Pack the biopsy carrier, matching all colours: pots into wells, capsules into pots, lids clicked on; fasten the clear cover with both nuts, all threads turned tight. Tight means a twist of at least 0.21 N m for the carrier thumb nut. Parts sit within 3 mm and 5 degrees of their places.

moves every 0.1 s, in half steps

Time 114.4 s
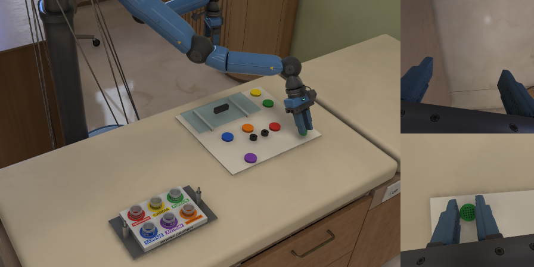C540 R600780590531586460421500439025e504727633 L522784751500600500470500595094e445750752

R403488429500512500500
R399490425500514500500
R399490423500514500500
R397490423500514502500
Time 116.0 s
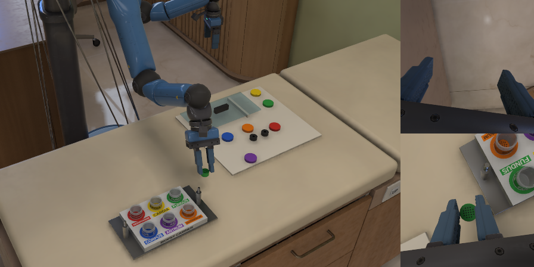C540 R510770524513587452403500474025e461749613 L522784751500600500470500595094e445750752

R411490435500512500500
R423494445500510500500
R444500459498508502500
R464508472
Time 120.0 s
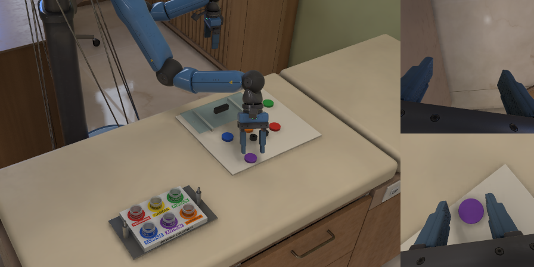C540 R552779560505587450400500491052e481745626 L522784751500600500470500595094e445750752

hold
hold
R498518500
R496534500
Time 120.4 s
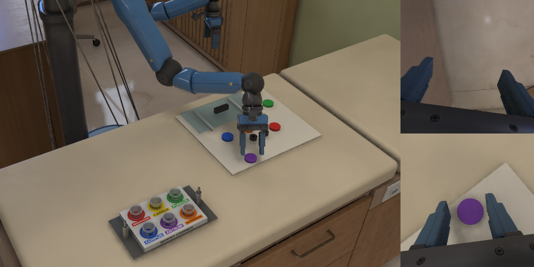C540 R552782560504587450400500491052e480745626 L521784751500600500470500595094e445750752

R498530500
R498516500
R498508500
hold
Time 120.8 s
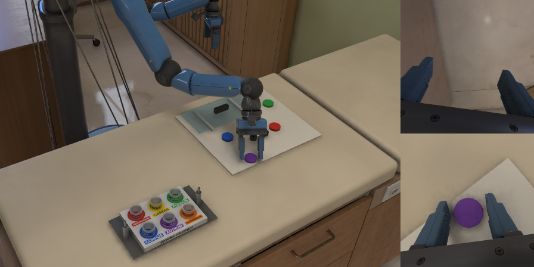C540 R552785559504586450400500491052e479746626 L522784751500600500470500595094e445750752

hold
R500498500500500500460
R500498500500500500460
R500500500500500500460
R500500500
R500500500500500500490
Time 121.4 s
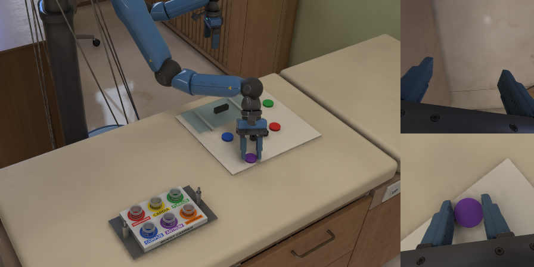C540 R552785559504586450400500491041e479746626 L521784751500600500470500595094e445750752

R500500500500500500490
R500500500500500500490
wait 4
R498476498
R492454492
R474442470498500500500
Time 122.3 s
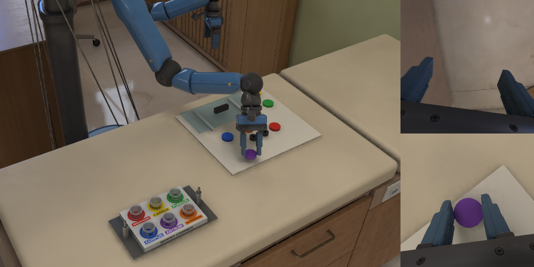C540 R550779558505586450400500491041e479745626 L522784751500600500470500595094e445750752

R451442447496500500500
R435458427496500500500
R425476415496500500500
R421484411494500500500
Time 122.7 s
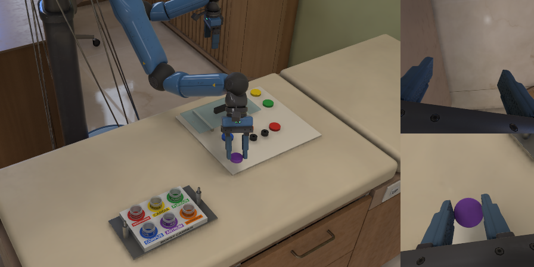C540 R535770541505585447400500491041e474746620 L521784751500600500470500595094e445750752

R421482411494502500500
R421482411494502500500
R423482411494500498500
R421482413492500498500
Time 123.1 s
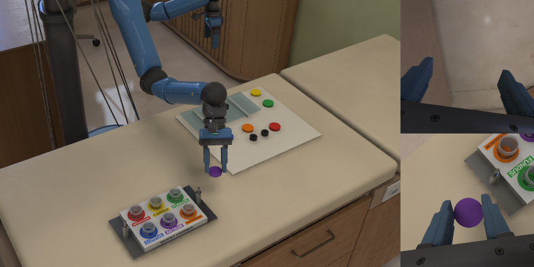C540 R518767521505582444400501492041e468746613 L522784751500600500470500595094e445750752

R421482413492500500500
R421482411494500500500
R421482411494500500500
R423484413494500500500
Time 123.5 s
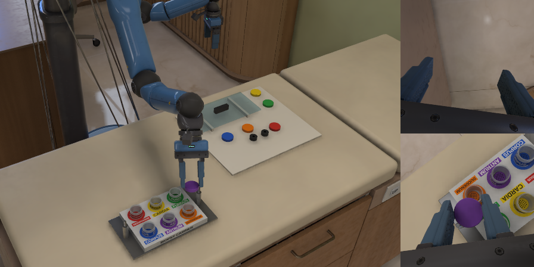C540 R500763501505580440400500491041e462744604 L522784751500600500470500595094e445750752

R423490415494500500500
R435510429
R451530447496500500500
R474540470
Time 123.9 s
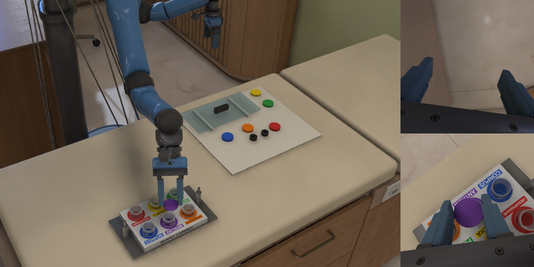C540 R487767486505578438400500491041e457740596 L521784751500600500470500595094e445750752

R490538490
R498526500
R500512500
R500506500
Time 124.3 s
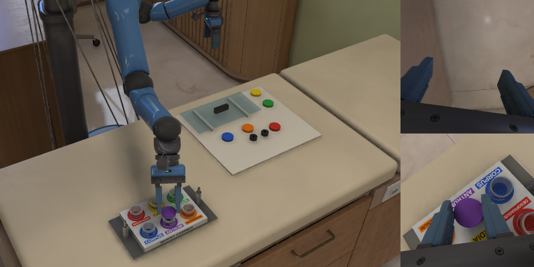C540 R486772486505578437400500491041e456740596 L522784751500600500470500595094e445750752

hold
hold
hold
R502504502
R502510502
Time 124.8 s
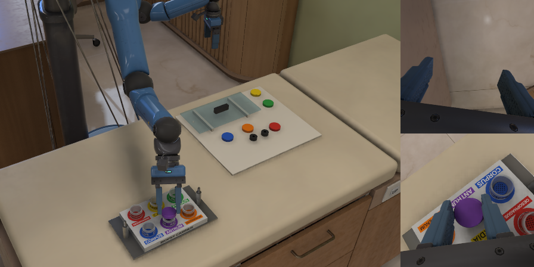C540 R487773486505578437400500491041e456740596 L522784751500600500470500595094e445750752

R500508496
R500504492502500500500
R500506492512500500500
R500510496520500500500
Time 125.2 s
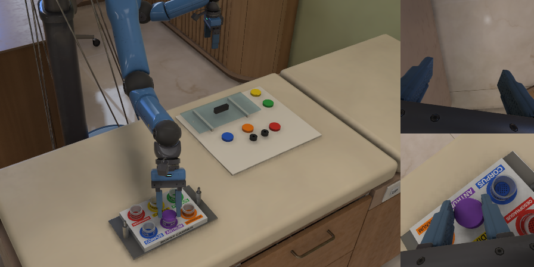C540 R487774484505581442400500491041e456738594 L522784751500600500470500595094e445750752

R498512500520500502500
R500514502514500502500
R500524502508500500500
R500534504
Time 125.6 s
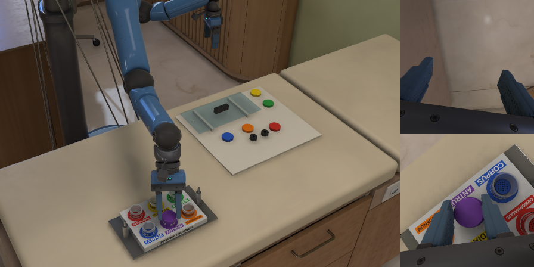C540 R487775484505586449400501492041e457734589 L521784751500600500470500595094e445750752

R500536504
hold
hold
hold
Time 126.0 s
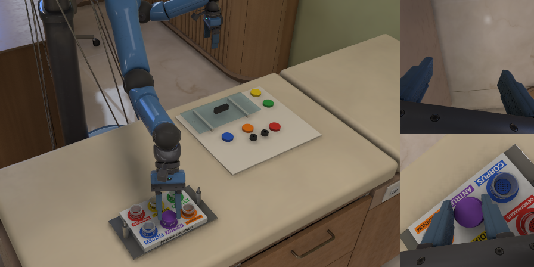C540 R487776484505585448400501491041e457734589 L521784751500600500470500595094e445750752

R500522504
R500510504
R500504502
R500500502504500500511
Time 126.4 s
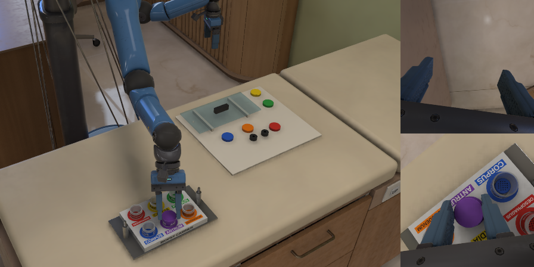C540 R487776485505586450400501492041e457734589 L522784751500600500470500595094e445750752

R500498502
R500498502500500500500
hold
hold
